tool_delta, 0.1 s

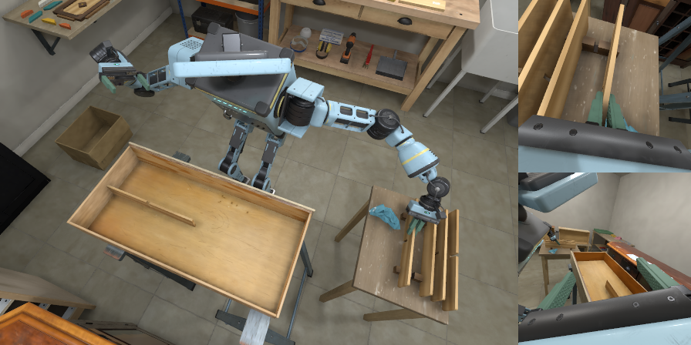R -439 656 732, 65 7 -76, -67 -43 -61, 110. L 632 1020 335, -24 78 -57, -93 -1 38, 9. Base. Camera 1093, 2 86 51, 100 -2 0

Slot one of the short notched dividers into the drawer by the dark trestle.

R500500499 L524500469500500500491 B500500500
